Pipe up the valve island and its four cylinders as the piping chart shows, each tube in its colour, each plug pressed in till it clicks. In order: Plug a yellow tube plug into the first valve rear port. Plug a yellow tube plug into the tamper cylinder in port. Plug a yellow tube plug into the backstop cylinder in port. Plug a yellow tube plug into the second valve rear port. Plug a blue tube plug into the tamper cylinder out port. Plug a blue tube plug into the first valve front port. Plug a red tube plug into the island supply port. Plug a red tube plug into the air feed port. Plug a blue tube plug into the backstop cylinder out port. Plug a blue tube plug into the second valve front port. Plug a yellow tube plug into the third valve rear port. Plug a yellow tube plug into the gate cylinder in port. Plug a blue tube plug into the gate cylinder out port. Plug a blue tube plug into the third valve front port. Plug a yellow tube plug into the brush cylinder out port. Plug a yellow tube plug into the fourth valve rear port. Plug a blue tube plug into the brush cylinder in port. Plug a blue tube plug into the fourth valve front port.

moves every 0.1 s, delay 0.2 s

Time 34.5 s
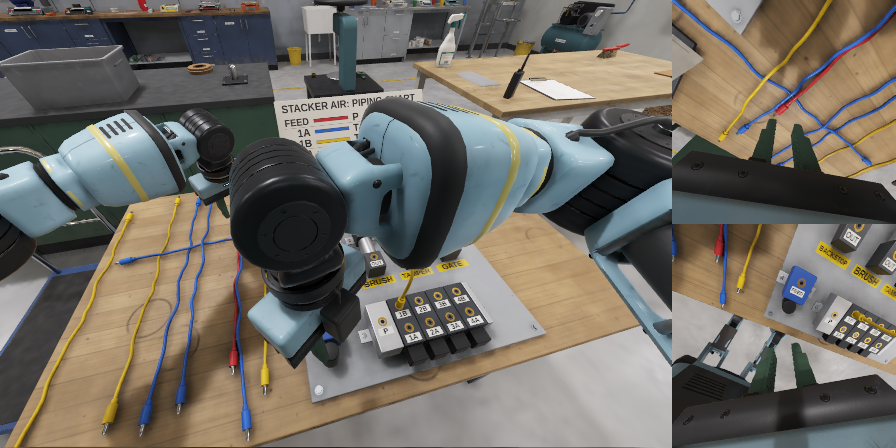C546 R499581277512599490563500577022e567534301 L437604362487598513429501429022e399548292 E500546

B498526488
B498524489
B498522490
B498521490
B498519491
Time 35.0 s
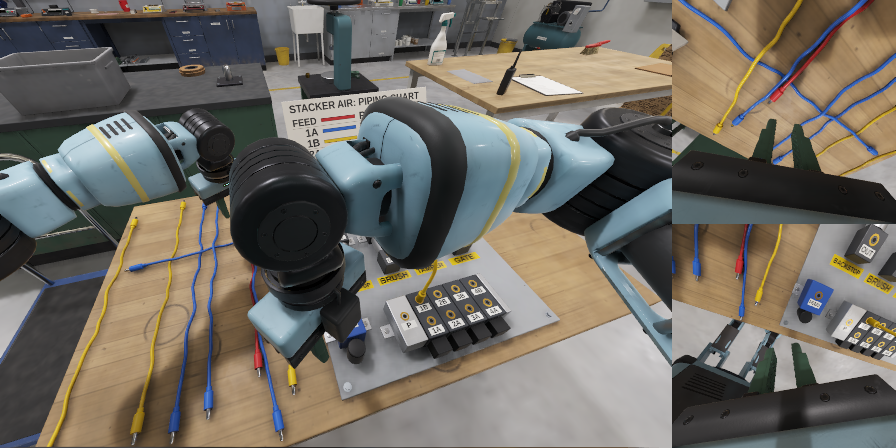C546 R499581277512599490563500577022e567534301 L437604362487598513429501429022e399548292 E500546

B499517492
B499515494
B499513495
B499511495
B499509495
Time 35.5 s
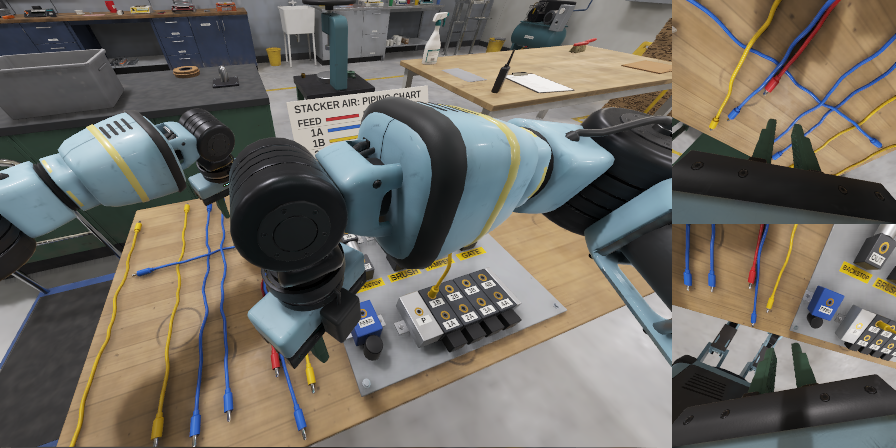C546 R499581277512599490563500577022e567534301 L437604362487598513429501429022e399548292 E500546

B499506497
B500504498
hold
hold
hold
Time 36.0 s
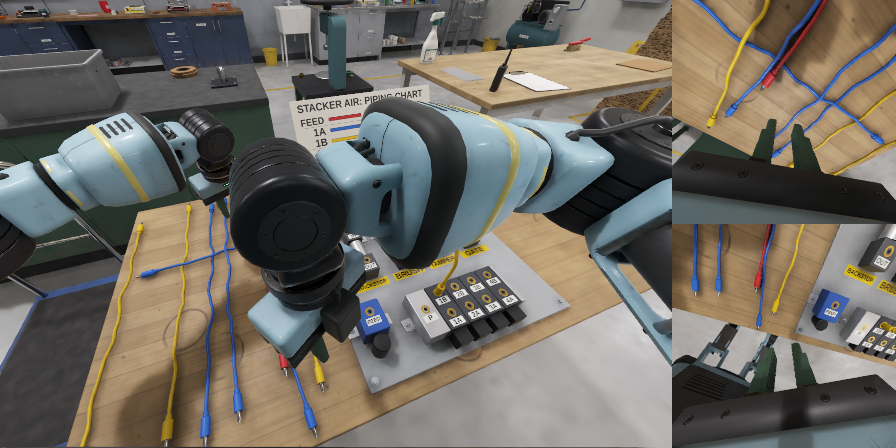C546 R499581277512599490563500577022e567534301 L437604362487598514429501429022e399548292 E500546

hold
hold
hold
R499504499498502498512 L501501507502502502512
R499507497496505495500 L503501514504504504500
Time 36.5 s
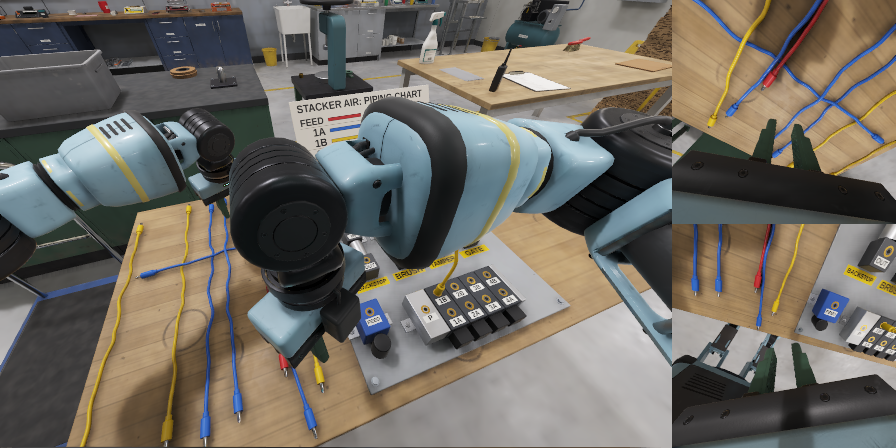C546 R499581277512599490563500577022e567534301 L437604362487598513429501429022e399548292 E500546

R498511497494507493500e490499500 L504502519506505506500
R497513497492509492500e488494499 L505502523508507508500
R497514497491510491500e489502500 L506502526510508508500
R497515497491511491500e490512501 L506502527510507508500
R497516497490511492500e490516501 L506503526510507508500
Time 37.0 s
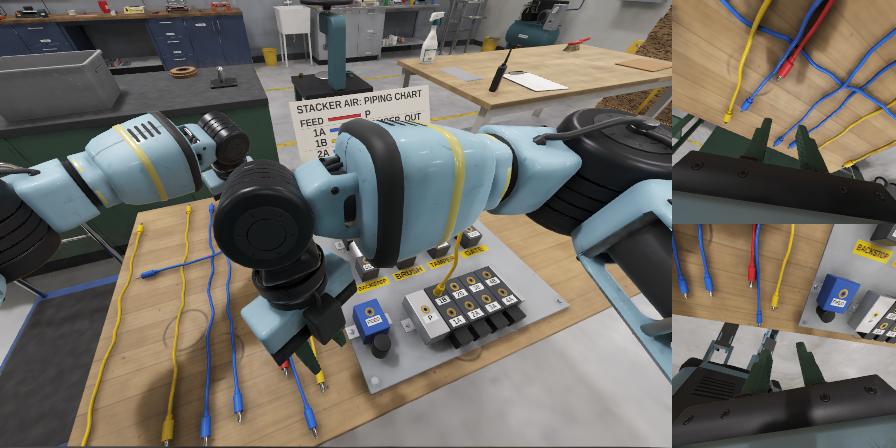C546 R498587276521595478572500569034e563534301 L439606371479594525423500437034e405548294 E500546

R497516498489510492500 L506502526511508507500
R497516499489510493500 L506501526511508507500
R496517500489510493500 L506502525511508507500
R496518501489510493500 L507501525511508506500
R496518502489510494500 L506502525511507506500
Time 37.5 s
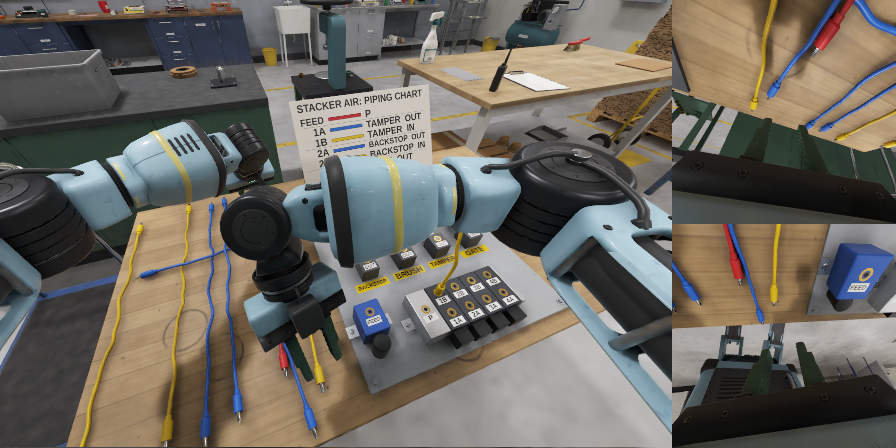C546 R496595275528584454585500553034e558542301 L443606386472584547414500448034e413549297 E500546

R496519502489510495500 L506503524511507506500
R496521502490509495500 L507506522511507505500
R497523502491508496500 L505510518510506504500
R497524502493506497500 L504513514508505503500
R498521501496504499500 L503514509505503502500
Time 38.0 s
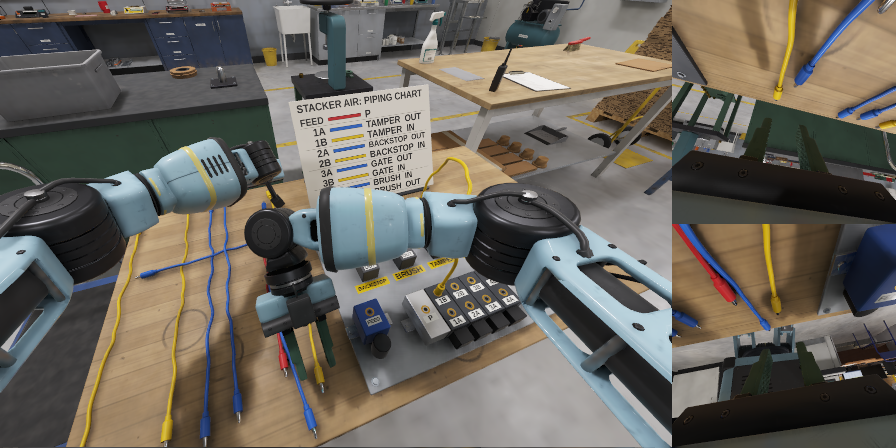C546 R494606276527569433593500537034e555554300 L446609399471569566408500460034e420553299 E500546

R499517500498502500500 L502513505
R500510500e499502499 L500508502
hold
R500499501
hold
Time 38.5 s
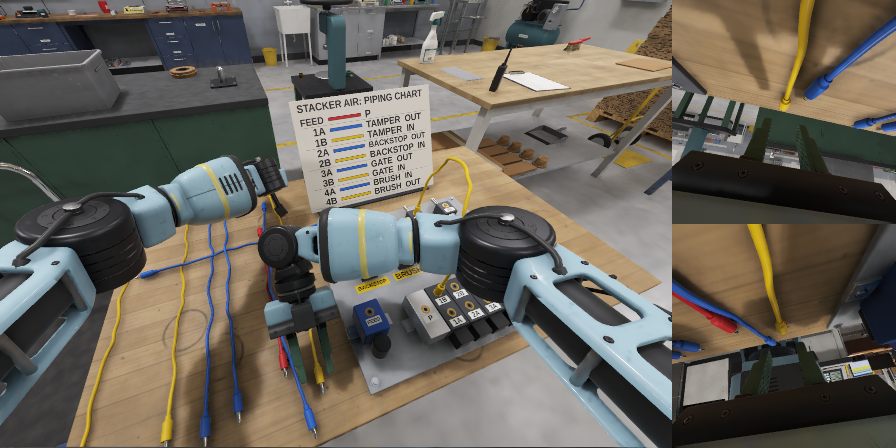C546 R493615276524564427595500532034e553562298 L447615402472564571407500464034e425559299 E500546

hold
hold
R500505501500501500488 L501505500500500500487
R501510503500502499500 L503510501500499500500
R502512503500502499500 L503512501
R501511503 L503512501501499500500
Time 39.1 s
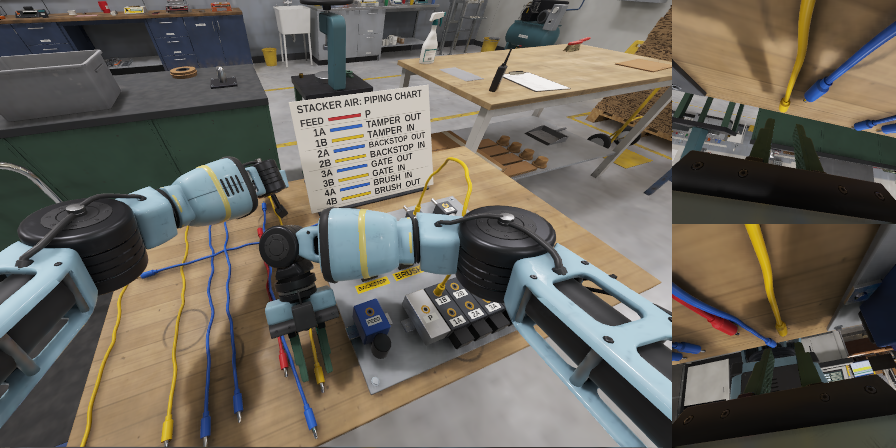C546 R494616276524564427595500531029e553562298 L447616402472564571407500464026e425559299 E500546

R500510502500501500500 L502511501
R500509500 L500510501
R500507500 L500507500
R500505500 L500505500
hold
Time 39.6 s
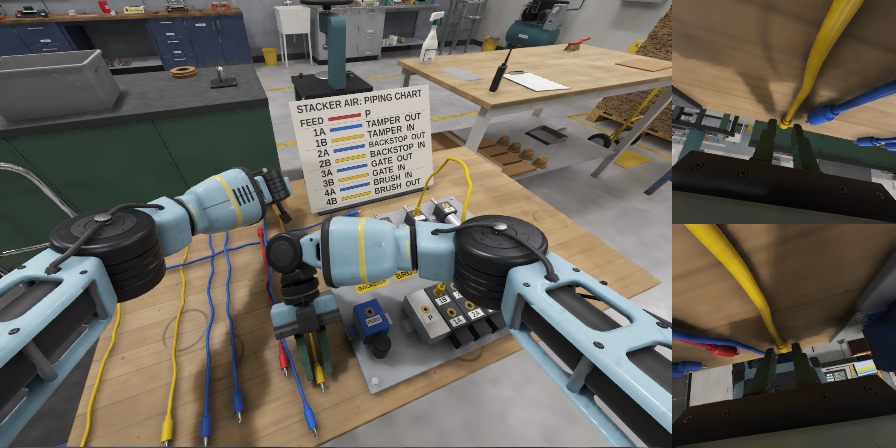C546 R494622278522564426596499529022e553565297 L448622403471564571407500462021e430563299 E500546

hold
hold
R500500500500500500478 L500500500500500500478
hold
hold
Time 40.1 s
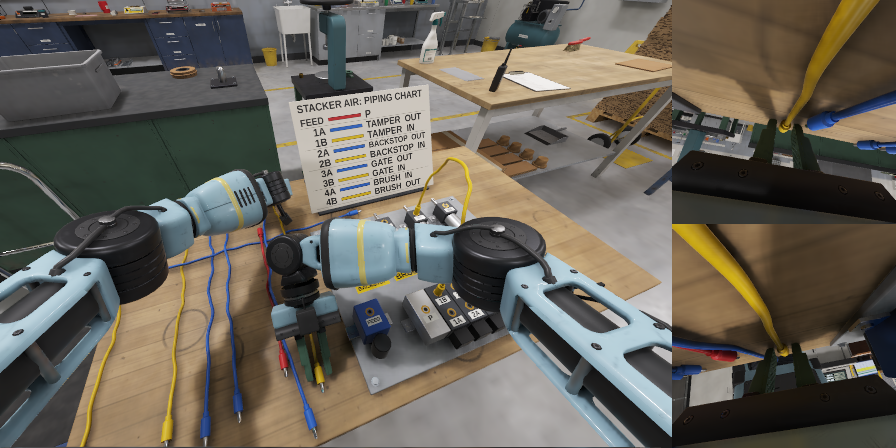C546 R494623278522564426596499529022e553566297 L448623403471564571407500462021e431564298 E500546

hold
hold
hold
R500487502 L501487498
R501474502501499501500 L501475495498498499500e487481502
R509468496505494502500 L498475487494494497500
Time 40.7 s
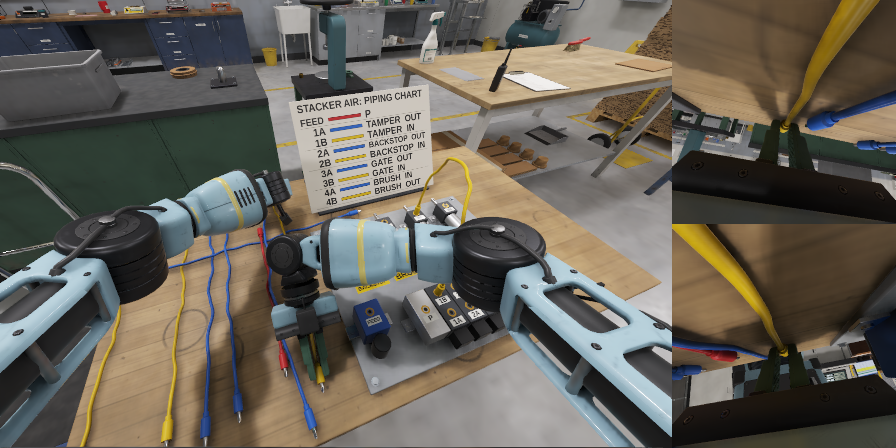C546 R494622277523564426596499529013e553566297 L448623403471564571407500462013e431564298 E500546

R518467490509490503500e518470508 L496482480490490496500
R522468488510488504500 L495486477489488494500
R524471487510487504500 L495488477488487493500
R524473489509488505500 L496491477488487493500
R525474494509488506500 L499491477489487492500
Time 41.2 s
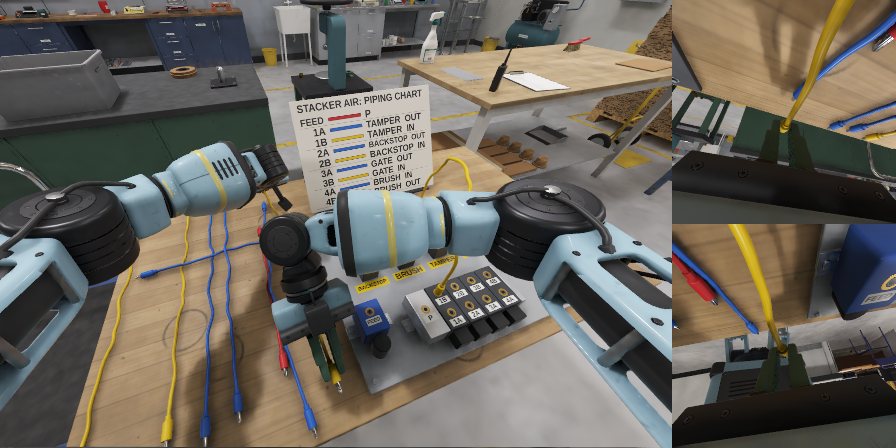C546 R502605274529575440590500543013e560553300 L447611394467575557414501448013e424555299 E500546

R528476499509488506500 L502490478489487491500
R529477502509488505500 L505490479490487491500
R530478507508489506500e531474495 L509490479491486491500
R531479511507489506500e533465491 L511490479491486491500
R532480515507489506500e537470488 L514490480491486491500
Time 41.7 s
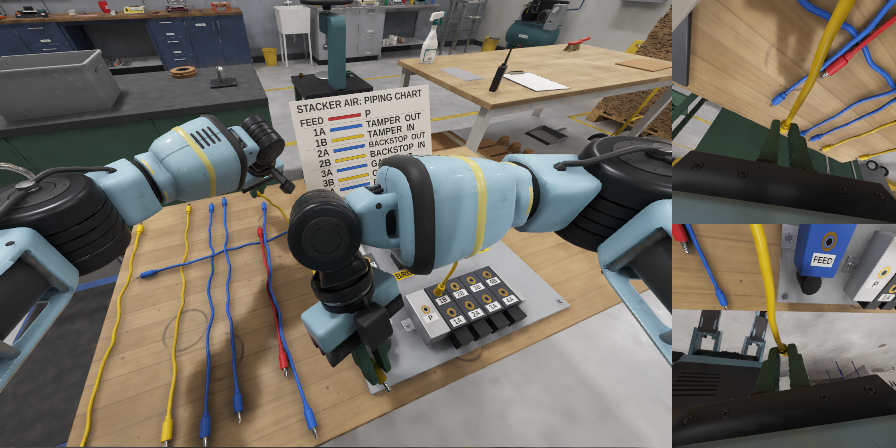C546 R517591272531587462578499563013e575540300 L448606382469590532430501429013e423551299 E500546

R533482517507490507500 L515489481492486490500
R533485517506490508500 L517492482493486490500
R533485519507489508500 L519491484494486490500
R533488519507489508500 L520492484495486489500
R533490519507490508500 L521493485495486489500
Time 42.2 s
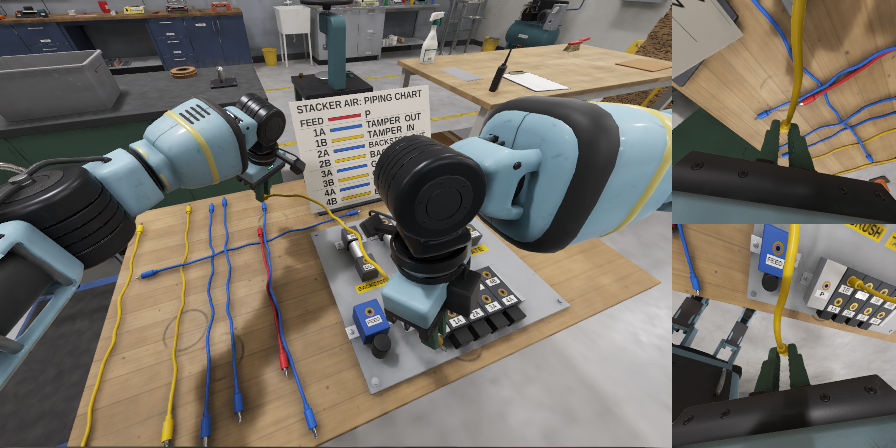C546 R533582280525594478566500576013e596529293 L455601372479597513449501414013e424549300 E500546

R532493519506490509500 L523494487496486489500e500499500
R531495519506490510500 L525495489496486489500
R529498518506489511500 L525495490497486488500
R525501517506489511500 L526496489498486488500
R521504517505489511500 L526497490498486489500
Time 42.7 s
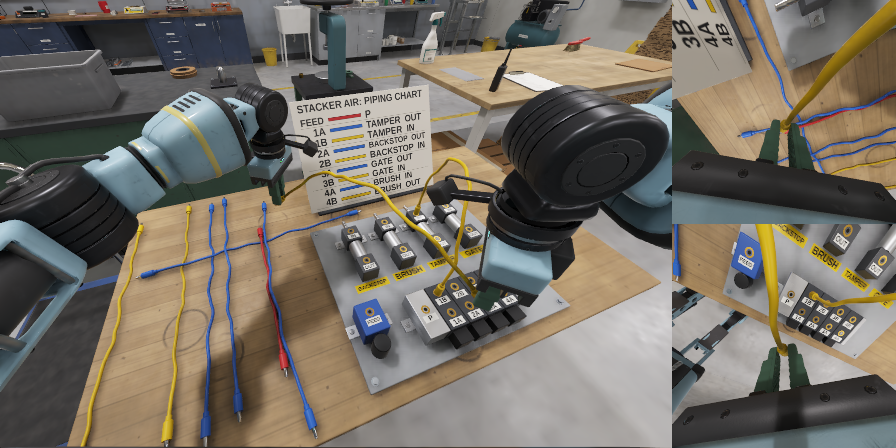C546 R551577291510599494549500587013e621531278 L467597364498600501475501403013e425549300 E500546

R518507515505489512500 L527497492499486489500
R516509513504490513500 L529498492500485489500
R513511512504490513500 L529498492501485489500
R509512512504490513500 L528498494501485488500e494509498
R506513513503490513500 L526499495501486488500e493509497
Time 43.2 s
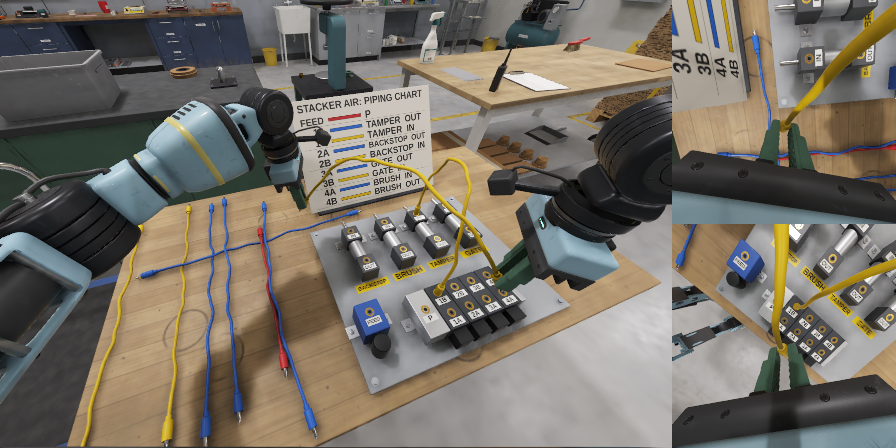C546 R564580300485599504528501596013e636539260 L484595358521598502505501400013e423553299 E500546

R503512513502490513500 L525499495502486488500
R501511513502491514500 L524499496504486488500
R498511513502491515500 L523499496504486488500
R496511512502491514500 L522499496504487488500
R495513513501492514500 L521501497505487489500
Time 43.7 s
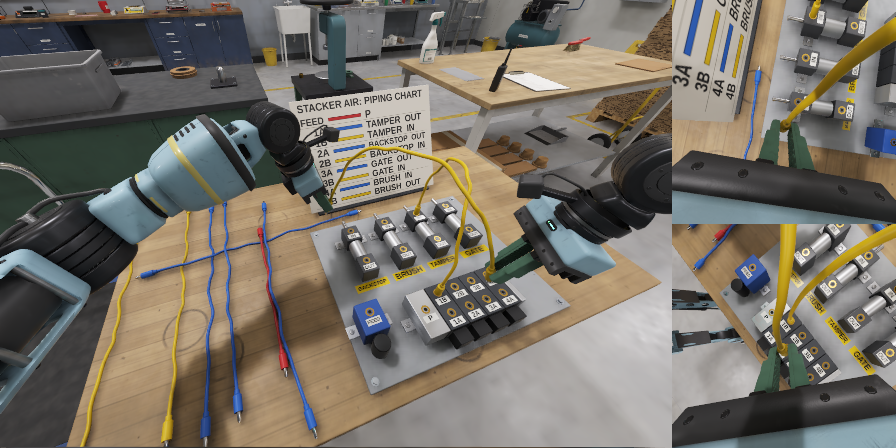C546 R566586306463593504511501599013e641544250 L497594356539591513530501405013e420560298 E500546

R495515513500493514500 L519504498506487490500
R496519511500493512500 L517509498505489491500
R496522508500494509500 L514514498504492492500
R497522505500497506500 L509516498503495495500
R498518503500499503500 L504516499502497498500
